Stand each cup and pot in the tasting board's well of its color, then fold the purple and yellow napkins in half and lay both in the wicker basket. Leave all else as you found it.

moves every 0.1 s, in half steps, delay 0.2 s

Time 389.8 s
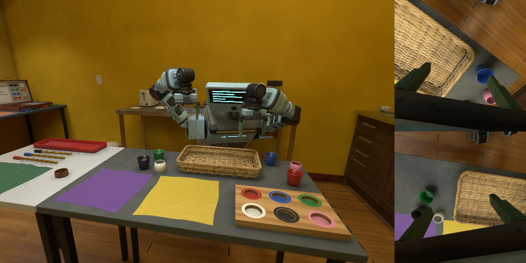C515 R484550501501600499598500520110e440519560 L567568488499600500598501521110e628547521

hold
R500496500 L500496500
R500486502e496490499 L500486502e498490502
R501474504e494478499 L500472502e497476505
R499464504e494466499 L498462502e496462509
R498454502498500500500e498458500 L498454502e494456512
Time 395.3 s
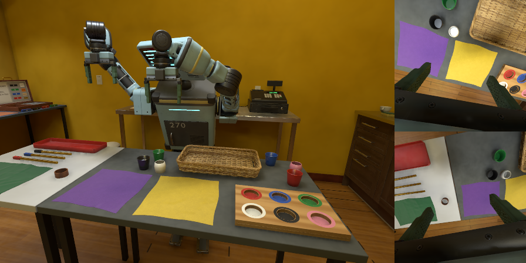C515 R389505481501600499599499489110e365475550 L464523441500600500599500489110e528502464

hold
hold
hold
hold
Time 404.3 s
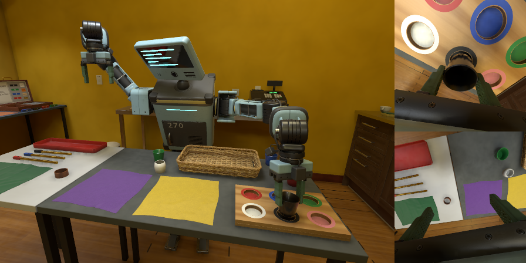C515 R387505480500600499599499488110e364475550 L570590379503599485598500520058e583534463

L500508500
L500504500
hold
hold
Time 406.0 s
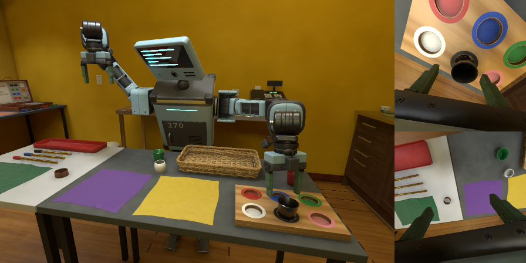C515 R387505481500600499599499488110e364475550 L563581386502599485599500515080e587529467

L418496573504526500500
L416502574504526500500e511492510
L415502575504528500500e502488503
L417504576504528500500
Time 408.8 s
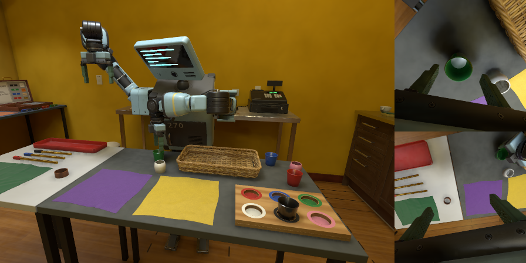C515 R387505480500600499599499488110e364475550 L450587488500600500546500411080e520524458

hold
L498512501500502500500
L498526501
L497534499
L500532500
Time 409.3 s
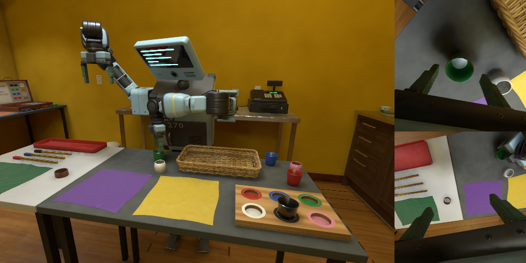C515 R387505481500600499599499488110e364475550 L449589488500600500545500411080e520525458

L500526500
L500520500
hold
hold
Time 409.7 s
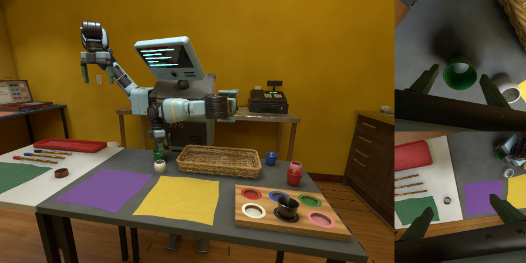C515 R387505480500600499599499488110e364475550 L449595488500600500545500411080e519529458

L500500500
L500500500500502500473
hold
hold
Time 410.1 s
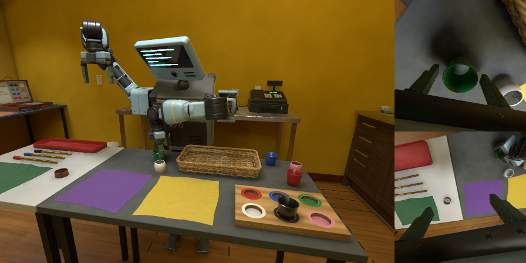C515 R387505480500600499599499488110e364475550 L449596488500600500544500410075e519529457

hold
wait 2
L500492500500498500493
L500480500500498500504
L505458497500494500500
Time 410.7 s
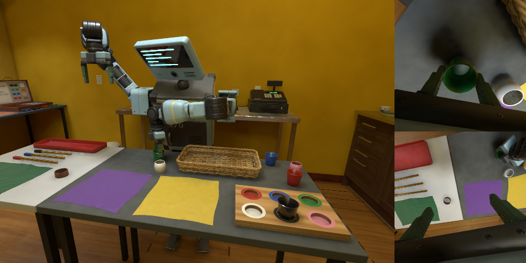C515 R387505480500600499599499488110e364475550 L449595488500600500545500411058e519529458

L515432491500488500500
L532420480500482500500e547448497
L554424469500478500500
L573442458500474500500
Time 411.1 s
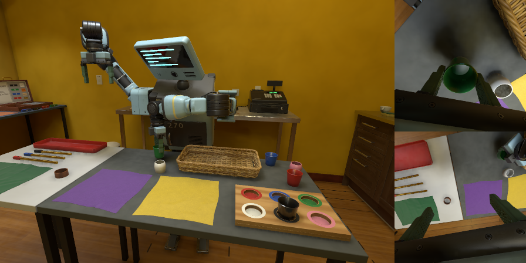C515 R387505481500600499599499488110e364475550 L453582486500600500552500415058e524521457

L585468448502474499500
L592484444502474499500
L592494444500474500500
L593500446500472500500e605504511
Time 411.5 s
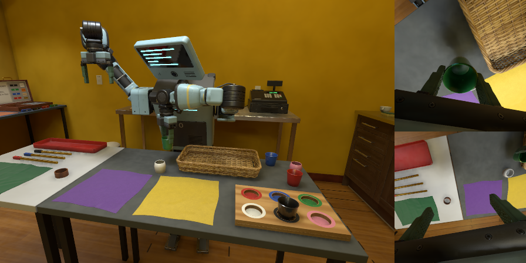C515 R387505480501600499599499488110e364475550 L468574477500600500565500424058e545518456

L593502446499472498500e602502518
L592500444499474498500e601506523
L592498444500474500500e595510529
L592500444500474500500e591510534
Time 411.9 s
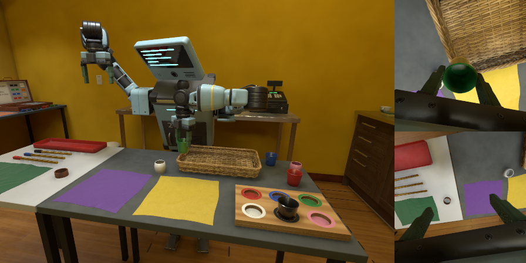C515 R387505481501600499599499488110e364475550 L490574464500600500581500441058e567519459

L592498444499474498500
L592498444499472498500
L593500446500472500500
L593500446500474500500
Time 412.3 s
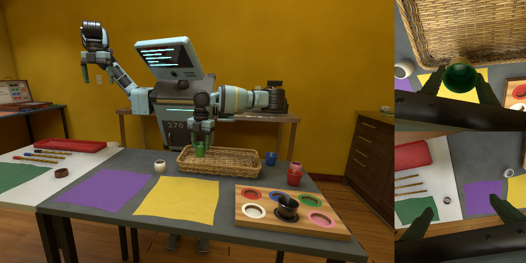C515 R387505480500600499599499488110e364475550 L508574453500600500590500456058e586522467

L592500444500474500500e555508541
L592500444500472500500
L591498445499474498500
L592500444499474498500
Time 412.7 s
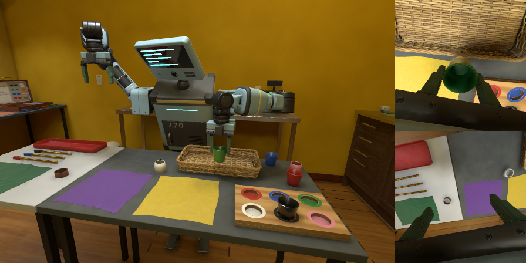C515 R387505480501600499599499488110e364475550 L531574439499600500598501478058e599525476

L592500444500474500500
L592500444500474500500
L591498445500474500500e515500517
L592498444499472498500e509496511
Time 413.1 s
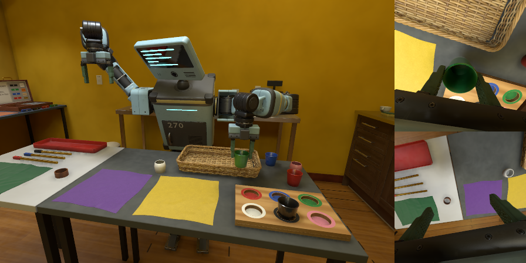C515 R387505480500600499599499488110e364475550 L548574429499600500600501495058e605528482

L592498444499472498500
L591502445500474500500
L592502444500474500500
L591506445499474498500
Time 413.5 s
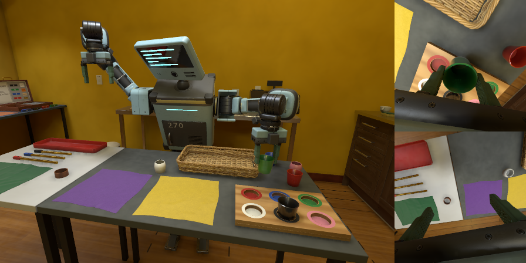C515 R387505480500600499599499488110e364475550 L568574417500600500599500515058e606528483

L590510443499472498500
L583522447499474498500
L572538454497478499500
L552544466497484499500
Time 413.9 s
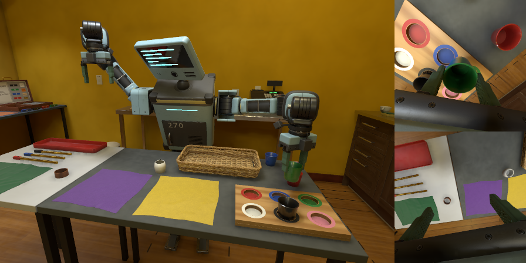C515 R387505481500600499599499488110e364475550 L588576405499600501594500535058e603529479

L526538482500490500500
L506526491
hold
hold
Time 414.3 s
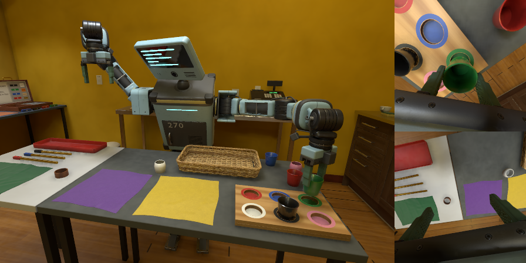C515 R387505480500600499599499488110e364475550 L598584399499600500589500545058e600532476

hold
L500500500
L500504500
L500512500
L500518500
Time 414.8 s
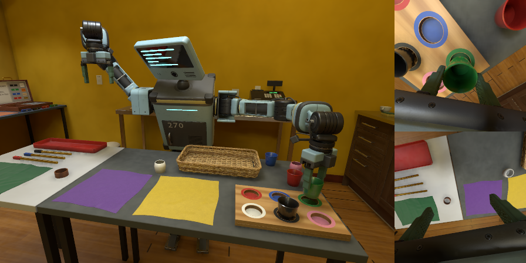C515 R387505480500600499599499488110e364475550 L598585399500600500590500544058e600533476

L500524500
L500526500e501502502
L500526500
L500518500
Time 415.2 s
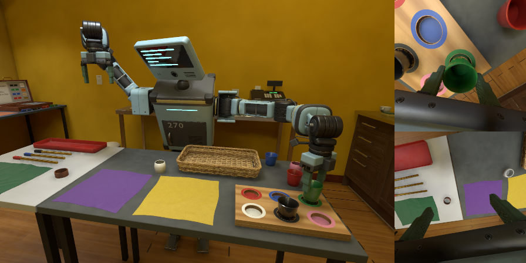C515 R387505480500600499599499488110e364475550 L598590399500600500590500544058e600534476

L500512500
hold
hold
hold
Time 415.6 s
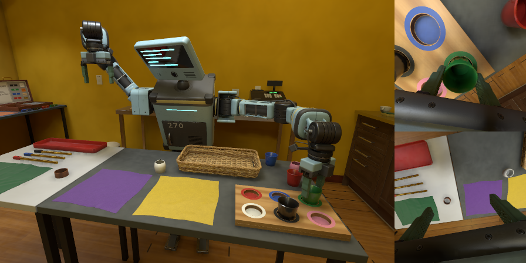C515 R387505481500600499599499488110e364475550 L598593399500600500590500544058e600535476

hold
L501502502500500500522
hold
hold
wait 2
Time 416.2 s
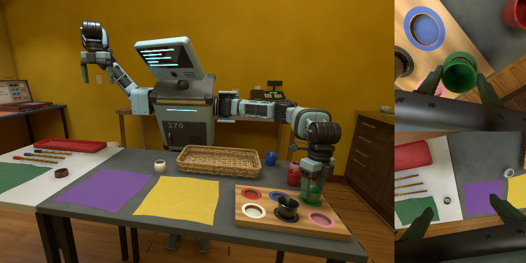C515 R387505480500600499599499488110e364475550 L598593399500600500590500544079e600535476

hold
L500492500
L500476500
L503458512
L508442533497500499500
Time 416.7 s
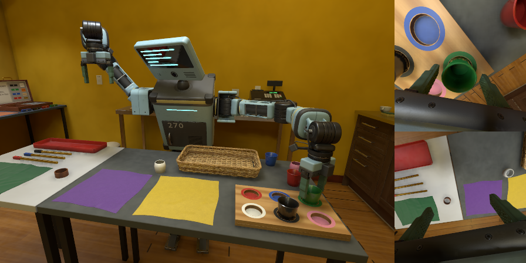C515 R387505480500600499599499488110e364475550 L598590399500600500590500544080e600534476

L516442558495500496500
L524458581491500494500
L528478596488500496500
L529494602487500494500
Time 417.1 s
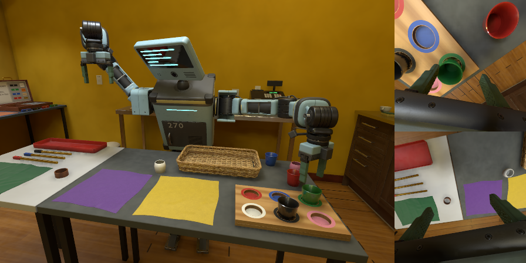C515 R387505480501600499599499488110e364475550 L601580411502600496590500544080e611531489

L528504604487500494500
L529508606487498494500
L529510606487498494500
L529514606489500493500
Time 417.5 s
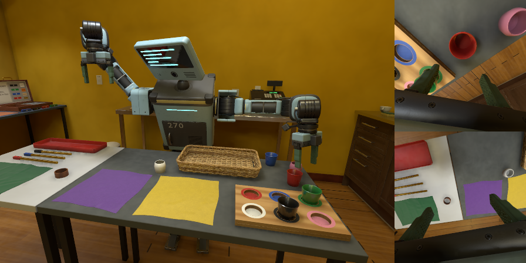C515 R387505480501600499599499488110e364475550 L607580433507599485589500545080e623536514

Re499500498 L529520602489500493500e511536622
L527528594490500495500e501538617
L520532575491500496500e494528597
L513532544493500497500e491518559
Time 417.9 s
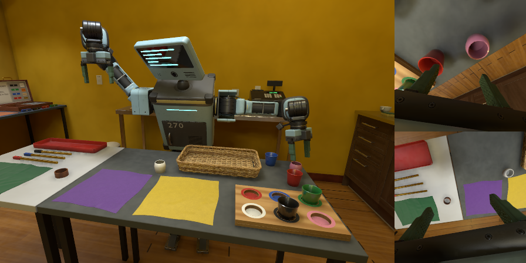C515 R387505481500600499599499488110e364475550 L614585457512596475589500545080e626544541

L506524517
L500512504
hold
L500500500
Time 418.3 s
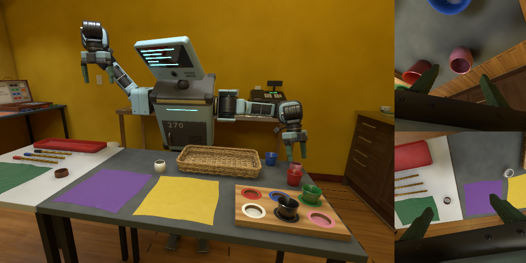C515 R387505480500600499599499488110e364475550 L615589461513595473589500545080e625546550

hold
L499504498
L501512497
L501524497
L501536497
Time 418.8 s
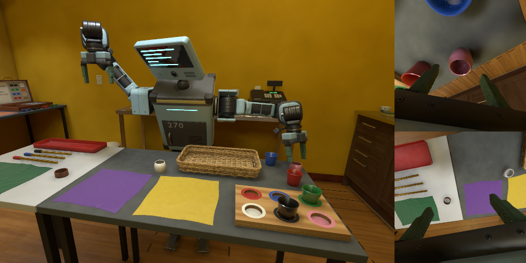C515 R387505480500600499599499488110e364475550 L615590461513595473589500545080e625546550

L499540498
L499532498
L500522500
L500516500
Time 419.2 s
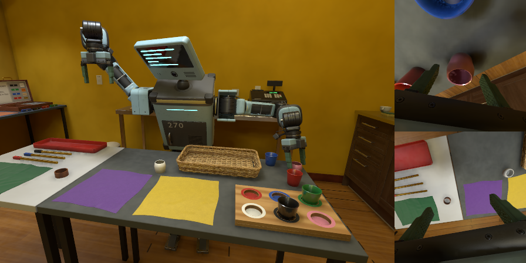C515 R387505480500600499599499488110e364475550 L615598460513595473589500545080e625545550

L500512500
L500506500
hold
L500500500502500499468
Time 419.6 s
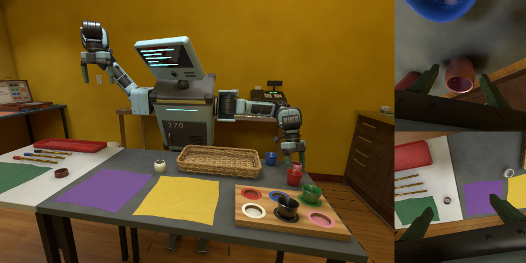C515 R387505480500600499599499488110e364475550 L615600460513595473589500545080e625545550

hold
L500500500500500500500
hold
hold
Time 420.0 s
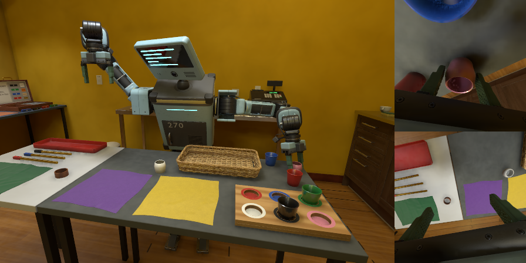C515 R387505480500600499599499488110e364475550 L615600460514596474589500545053e625545549

hold
L500498500500500500492
L500488500
L500474500e499508498
L498450497
L497426490
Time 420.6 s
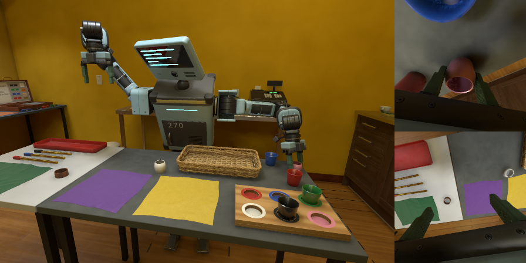C515 R387505480500600499599499488110e364475550 L615597460514596474589500545053e625546550

L493414474
L489416455
L485434432
L480452414
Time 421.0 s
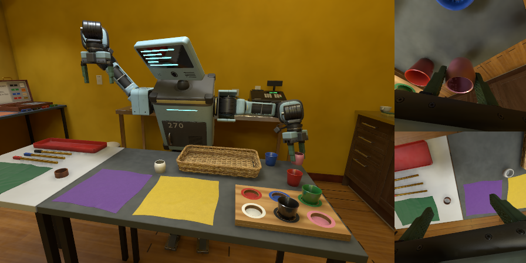C515 R387505481500600499599499488110e364475550 L614580455513596474589500545053e626543542

L477474404
L475488401
L476498400
Re499500498 L475500398e473474406
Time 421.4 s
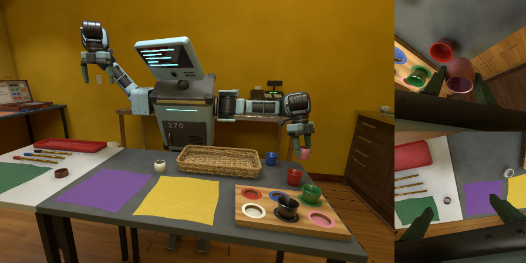C515 R387505480500600499599500488110e364475550 L610574438513596474589500545053e625537521

L475500398
L476496400
L476500400
L475500398
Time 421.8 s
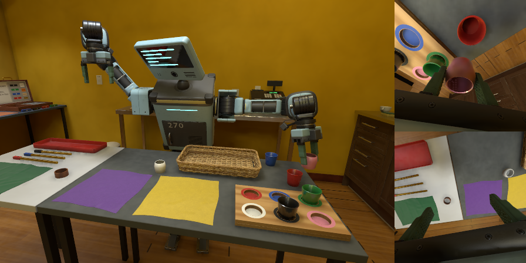C515 R387505480500600499599500488110e364475550 L604574416513596474589500545053e618532500

L476506400
L476510400e429490414
L477520401e421494417
L479530408
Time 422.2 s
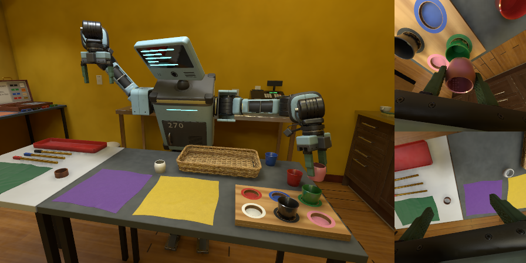C515 R387505480500600499599500488110e364475550 L599575394513596474589500545053e604530481

L485548429
L491558454
L498552478
L500536493498500501500
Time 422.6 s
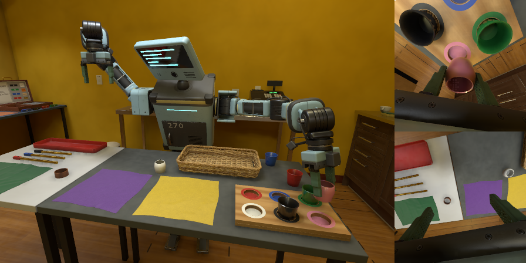C515 R387505480500600499599499488110e364475550 L594584376514596474589499545053e589533467

L502518499
hold
hold
L501506502
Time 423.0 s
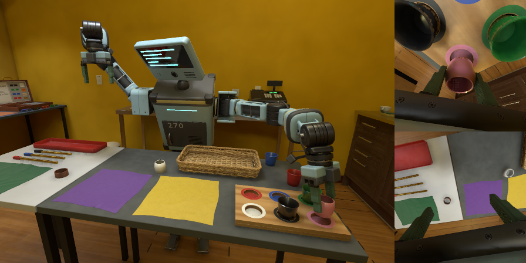C515 R387505480500600499599499488110e364475550 L594589375513596474589500545053e588535467

L499514503
L498522501
L500524500
L500524500
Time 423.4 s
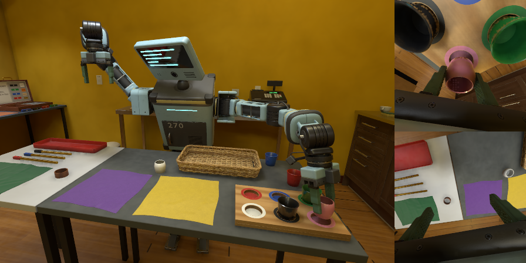C515 R387505480500600499599499488110e364475550 L594591375513596474589500545053e588537467

L500522500
L500516500
L500508500
L500504500
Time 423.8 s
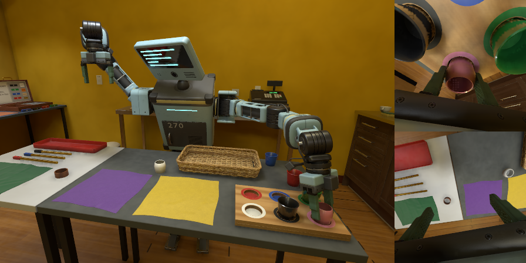C515 R387505480500600499599499488110e364475550 L594597375513596474589500545053e588539467

hold
hold
L500502500500500500527
hold
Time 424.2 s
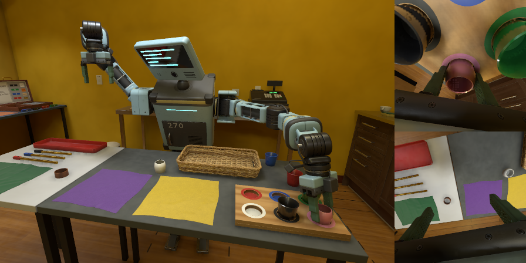C515 R387505481500600499599499488110e364475550 L594597375513595473589500545053e588539467

hold
hold
L500492500
L501478502
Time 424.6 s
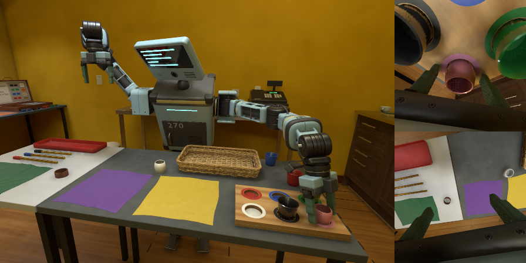C515 R387505480500600499599499488110e364475550 L594597375513595474589500545080e588539467

L501456509
L500434519503500501500
L500426542504498502500
L499436568505498501500
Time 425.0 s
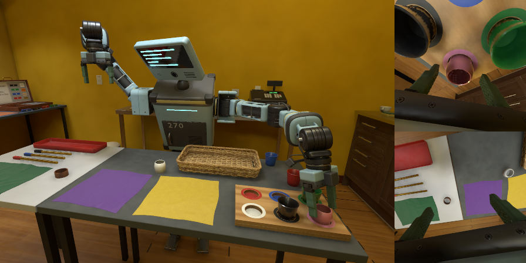C515 R387505480500600499599499488110e364475550 L594586378513596474589500545080e591535468

L501456591507496503500
L501480602508496505500
L500496608509496504500
L499502610509496504500e558502580
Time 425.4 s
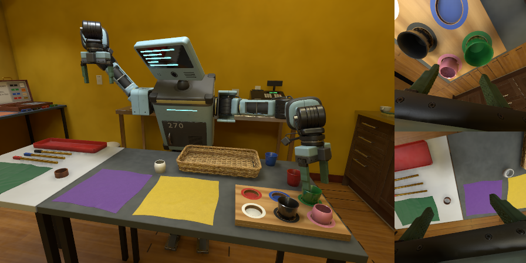C515 R387505481500600499599499488110e364475549 L594578395512597478588500547080e605531482

L499504610510496505500e552504578
L499506613510496505500e547510577
L498506611510496505500
L499506610509496506500
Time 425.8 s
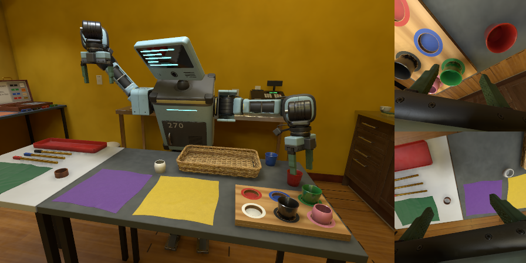C515 R387505481500600499599499488110e364475550 L594579418509598484587500550080e617532498

L499506610508496505500
L499506610509496504500
L498506611510496505500
L498508611510496505500
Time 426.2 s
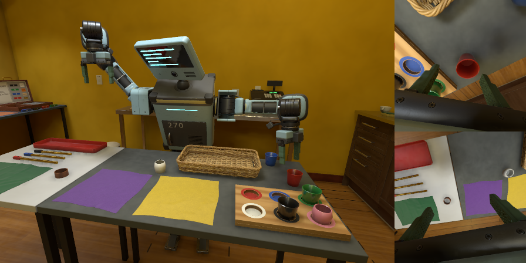C515 R387505481500600499599499488110e363475550 L594580445506599490585500552080e624536516

L499508610510496505500e509524588
L499510610509496506500e504528591
L499514606509498506500e499528587
L498520597508498505500e495526587
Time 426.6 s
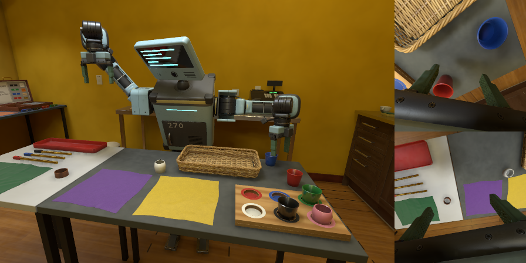C515 R387505480501600499599499488110e364475549 L593581466503600495584500555080e626541535

L497524577507498503500e493522572
L498524546505498504500e493516546
L499518522e495504519
L500508507e499500510
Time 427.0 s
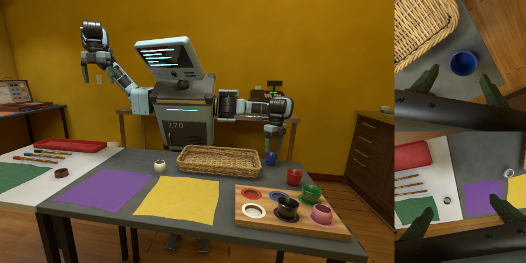C515 R387505481500600499599499488110e364475550 L593586482500600500583500556080e625546550

L501502502
hold
hold
L502514499502500499500
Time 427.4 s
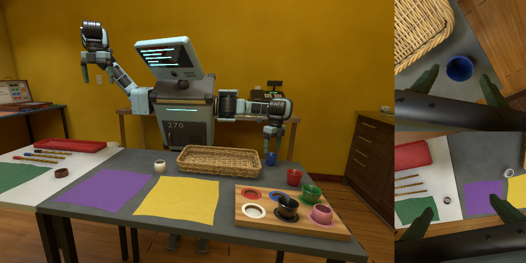C515 R387505481500600499599499488110e363475550 L593586483500600500583500556080e625546551

L501526497
L501532497
L502532499
L500528500500498500500
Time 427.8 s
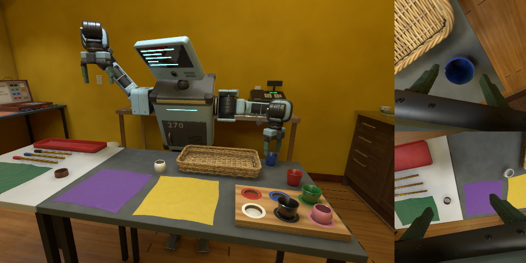C515 R387505480500600499599499488110e363475550 L593591482500600501583499556080e625545551

L500520500
L500510500
hold
hold
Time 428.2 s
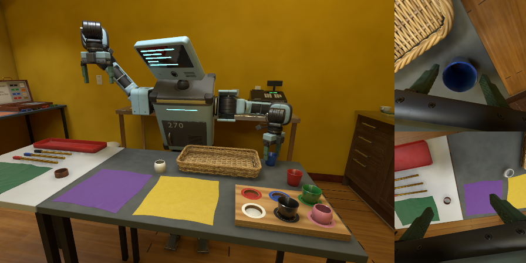C515 R387505480500600499599499488110e363475550 L593596482500600501582499557080e625545552

L500500500500500500474
hold
hold
hold
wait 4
